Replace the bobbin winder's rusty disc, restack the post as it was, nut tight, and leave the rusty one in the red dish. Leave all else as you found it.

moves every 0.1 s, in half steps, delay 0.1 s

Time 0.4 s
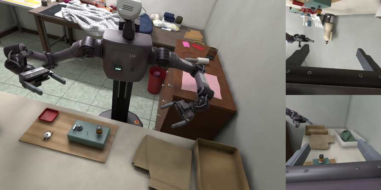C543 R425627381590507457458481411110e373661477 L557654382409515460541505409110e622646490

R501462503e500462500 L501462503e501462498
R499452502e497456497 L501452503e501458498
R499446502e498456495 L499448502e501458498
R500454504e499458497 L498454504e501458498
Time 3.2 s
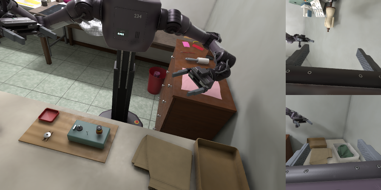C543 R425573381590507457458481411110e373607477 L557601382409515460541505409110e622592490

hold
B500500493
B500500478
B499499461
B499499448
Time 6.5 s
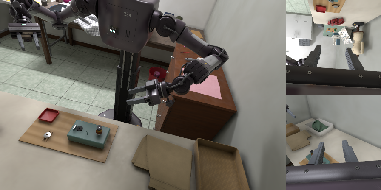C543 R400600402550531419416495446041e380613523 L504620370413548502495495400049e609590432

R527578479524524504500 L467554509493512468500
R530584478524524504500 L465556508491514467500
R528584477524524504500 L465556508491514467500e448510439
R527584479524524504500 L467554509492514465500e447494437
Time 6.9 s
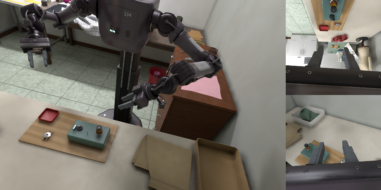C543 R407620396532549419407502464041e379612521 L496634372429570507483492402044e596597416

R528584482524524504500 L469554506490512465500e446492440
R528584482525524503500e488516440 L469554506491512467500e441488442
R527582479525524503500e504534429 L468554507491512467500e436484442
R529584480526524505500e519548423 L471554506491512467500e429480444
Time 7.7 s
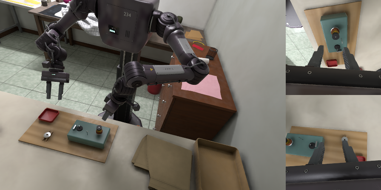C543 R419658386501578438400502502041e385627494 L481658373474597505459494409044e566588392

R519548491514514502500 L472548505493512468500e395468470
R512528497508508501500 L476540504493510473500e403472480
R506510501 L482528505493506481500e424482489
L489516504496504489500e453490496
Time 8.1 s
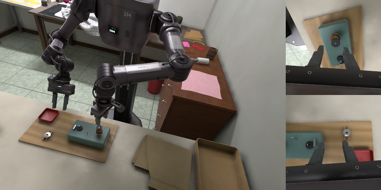C543 R423667384494584446401500511041e391631488 L475669373497600501451500413044e546582387

L498506504
hold
L503500503500500500500
hold
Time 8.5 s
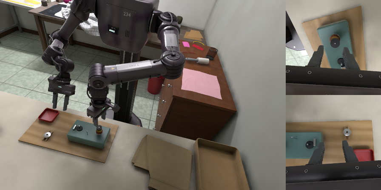C543 R423667384494584446401500511041e391631489 L474670373500600500450500413044e543582387

hold
hold
R501498503
L505498504
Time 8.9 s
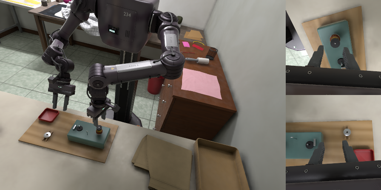C543 R423667384494584446401500511041e390630489 L474670374500600500450500413044e543582387

R503496503
hold
R501498503
hold
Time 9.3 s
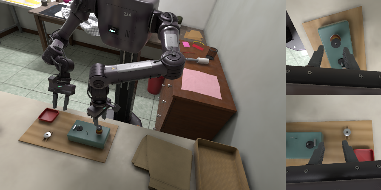C543 R423667384494584446401500511041e391631489 L475670374500600500450500413044e544582387

L502498501500502500500
L500502500500512500500e492490499
L498510499500522500500e484480497
L499518497500530500500e481482498
L499526497500534500500e478484499
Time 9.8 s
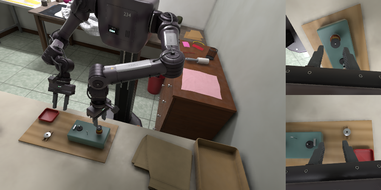C543 R423667384494584446401500511041e390630489 L474672373500600500440501420044e541579387

L501538498499534502500e485496500
Re502504490 L503544499499532502500
L502536501500526500500
L501522503500520500500
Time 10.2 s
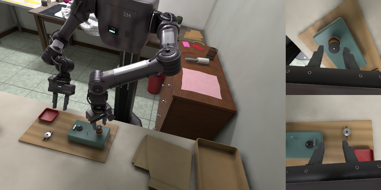C543 R423667384494584446401500511041e390631488 L474681373500600500422500437044e538579387

L503510503500512500500
hold
hold
L502500501499500502471
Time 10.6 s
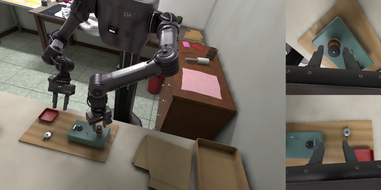C543 R423667384494584446401500511041e390631488 L474683373500600500418500443044e538579387

hold
hold
hold
hold
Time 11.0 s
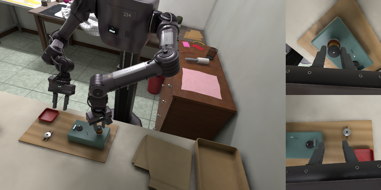C543 R423667384494584446401500511041e390631488 L474683372499600500418500443027e538580387

hold
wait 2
L503498503501486498500
L503498503501470498500
L503498503501450498500
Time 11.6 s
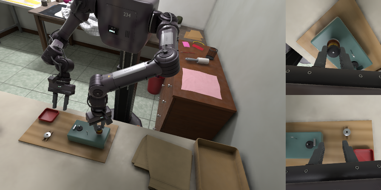C543 R423667384494584446401500511041e390631488 L474683372500600500422500438027e538580387

L503498503500430500500
L503498503500412500500
L505498504500398500500
L505498504500392500500
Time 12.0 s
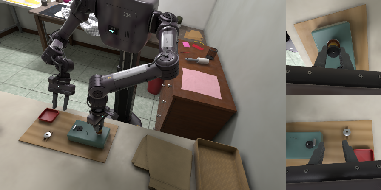C543 R422667384494584446401500511041e390631488 L474683372500600500469500405027e540585388

L505496504500392500500
L505496504500394500500
L505496504500394500500e495508502
L502496505500392500500e492492499
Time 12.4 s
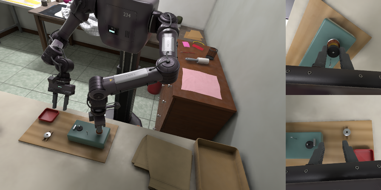C543 R422667384494584446401500511041e390631489 L474683372500600500550500413027e541589389

L502496505500392500500e494496499
L502496505500394500500e496500500
L502496505500394500500e496502500
L502496505500392500500e494500499
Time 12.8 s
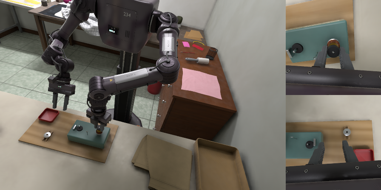C543 R423667384494584446401500511041e390631489 L474683372500600500597500478027e541589389

L502496505500392500500e491504500
L502496505500394500500e491502500
L502496505500392500500e491502500
L502496505500392500500e492494499
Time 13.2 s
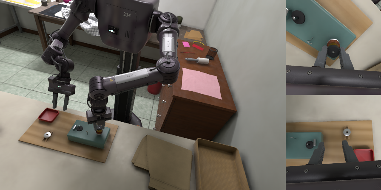C543 R423667384494584446401500511041e390630489 L474683372500600500582500557027e541589389

L502496505500394500500
L502496505500394500500e494500499
L502496505500392500500
L502496505500392500500e494498499
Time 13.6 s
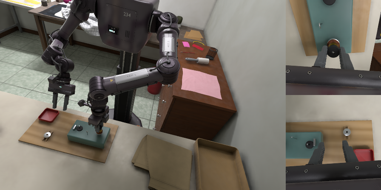C543 R423667384494584446401500511041e390631489 L474683372500600500514500599027e542590389

L500496504500394500500e492492499
L500496504500394500500e492494499
L501496503500392500500e496498500
L501496503500392500500e496500500
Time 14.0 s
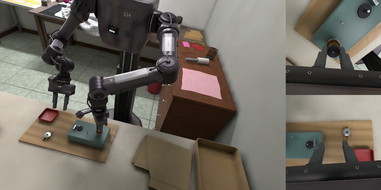C543 R423667384494584446401500511041e390631489 L474683373500600500436500577027e541589389

L501496503500400500500
L503496503500438500500
hold
hold
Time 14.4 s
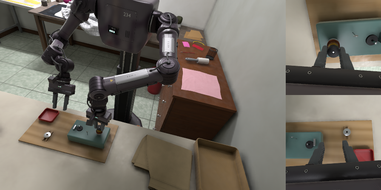C543 R423667384494584446401500511041e390631488 L474683373500600500404500529027e542591389

hold
L503496503500502500510
L501496503500510500507
L501496503500548500500e493482497
L501496503500588500500
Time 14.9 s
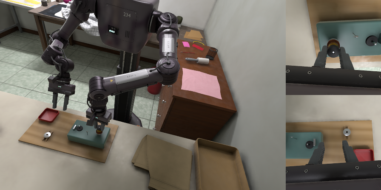C543 R423667384494584446401500511041e390631489 L474683373500600500407500536027e541589389

L501496503500606500500
L501496503500608500500
L504498502500608500500e483474494
L502500501500608500500
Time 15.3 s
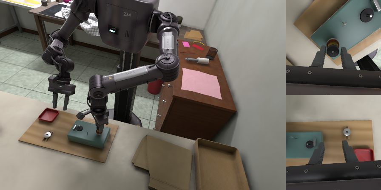C543 R423667384494584446401500511041e390630489 L474683373500600500461500592034e539583387

L502500501500608500500
L504498502500608500500e484470497
L502496501500608500500
L501498503500608500500
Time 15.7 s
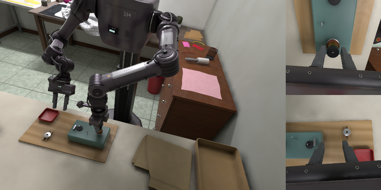C543 R423667384494584446401500511041e390630489 L474683373501600500542500591034e537577387

L501500503500608500500
L502498501500608500500e479468502
L502498501500606500500
L504498502500608500500
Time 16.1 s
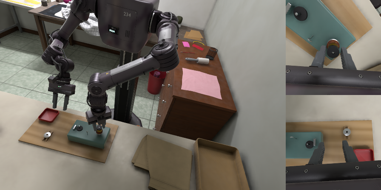C543 R423667384494584446401500511041e390631489 L474683373501600500595499530034e533570387

L503498503502608501500
L501498503502608501500e488484501
L502498501500608500500e496500500
L502498501500606500500e498500499
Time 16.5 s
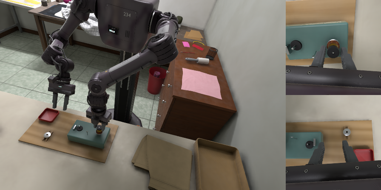C543 R423667384494584446401500511041e390631489 L474683373501600500586500449034e531567387

L502500501500606500500e496500500
L501498503500608500500e498498499
L503498503502608501500e500506500
L502498501502608501500e500508500
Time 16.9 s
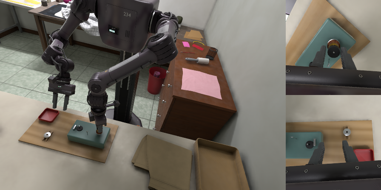C543 R423667384494584446401500511041e390630489 L474682373501600500521500402034e531566387

L502500501500608500500e496502500
L502498501500608500500e496500500
L504498502500608500500e497504501
Re503502493 L504500502500600500485
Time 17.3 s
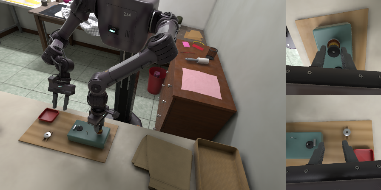C543 R423667384494584446401500511041e390630489 L474683373500600500450500413034e531566387

L502498501500560500500
L501498503500512500500
L501500503500456500500
L504498502500412500500
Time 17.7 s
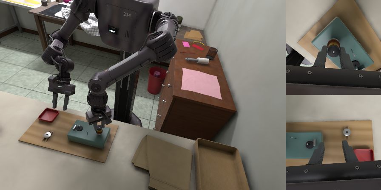C543 R422667384494584446401500511041e390631488 L474683373501600500420500440026e530566387

L503498503499394502500
L503498503499392502500
L503498503500392500500
L503498503500392500500
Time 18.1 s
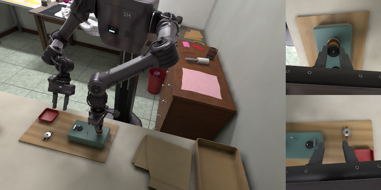C543 R423667384494584446401500511041e390631489 L473683373500600500487500401025e535573387

L505498504500392500500
L505498504500392500500
L505498504500392500500
L505498504500392500500
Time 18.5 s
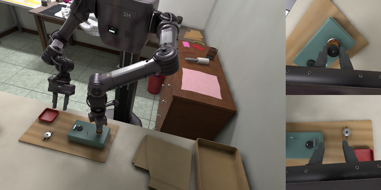C543 R422667384494584446401500511041e390631489 L474682372500600500565500424025e538580387

L504498506498392499500
L502498505498394499500
L502498505500394500500
L502498505500392500500
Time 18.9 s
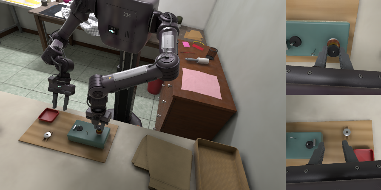C543 R423667384494584446401500511041e390631489 L474682372500600500600500497025e541587388

L502498505500392500500e500516504
L502498505500392500500e497500501
L502498505500392500500e496502500
L502498505500394500500e496502500
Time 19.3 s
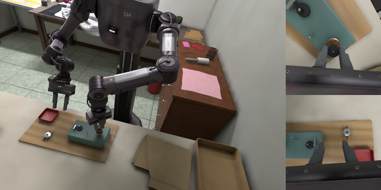C543 R423667384494584446401500511041e390631489 L474682372500600500569500572025e541589389

L500498504500392500500e497500501
L500498504500392500500e491500500
L500498504500392500500e496498500
L500498504500394500500e496500500
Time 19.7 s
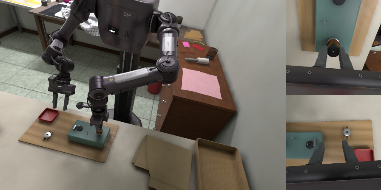C543 R423667384494584446401500511041e390630489 L474682373500600500493500600025e541589389

L501498503500392500500e496500500
L501498503500392500500e496502500
L501498503500392500500e496500500
L501498503498400499500e496500500
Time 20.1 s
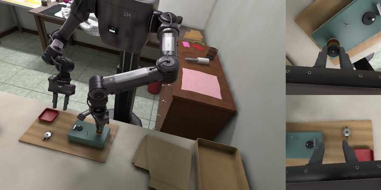C543 R423667384494584446401500511041e390631489 L474682373500600500422500562025e541589389

L501498503498438499500
hold
L501498503500496500500
hold
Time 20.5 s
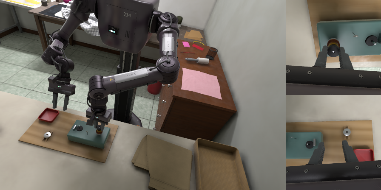C543 R423667384494584446401500511041e390631488 L474682373500600500404500529025e541589389

L501498503500500500510
L501498503500502500509
L501498503500510500500
L501498503500548500500
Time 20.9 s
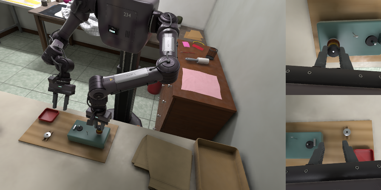C543 R423667384494584446401500511041e390631488 L474682373500600500405500530025e541589389

L502500501500588500500
L504500502500604500500e489472495
L502498501500608500500
L502498501500608500500
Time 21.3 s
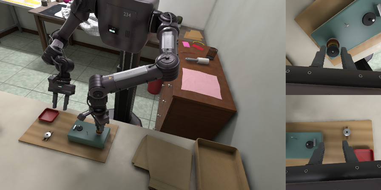C543 R423667384494584446401500511041e390630489 L474682373500600500452500588034e539584388

L501498503500608500500
L502498501500608500500e484470497
L504498502500608500500
L504498502500608500500
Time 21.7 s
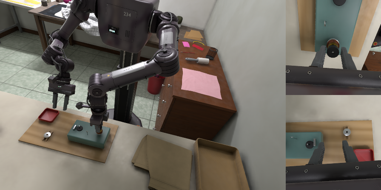C543 R423667384494584446401500511041e390630489 L474682373501600500533500594034e537577387

L501498503500606500500e480468500
L501498503500608500500
R502498501 L502498501500608500500
L502498501502608501500
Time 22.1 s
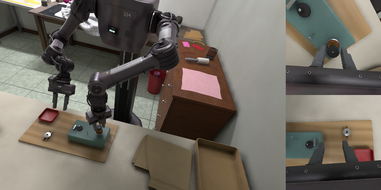C543 R423667384494584446401500511041e390631489 L474682373500600500592500539034e533571387

L504498502500608500500
L503500503500608500500
L502498501500606500500e490496502
L502498501500606500500e498502499
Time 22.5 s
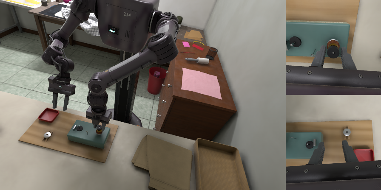C543 R423667384494584446401500511041e390631488 L474682373500600500591499459034e531566387

L504500502500608500500e500506500
L502498501500608500500e498502499
L504498502500608500500e497504501
L502498501502608501500e496500500
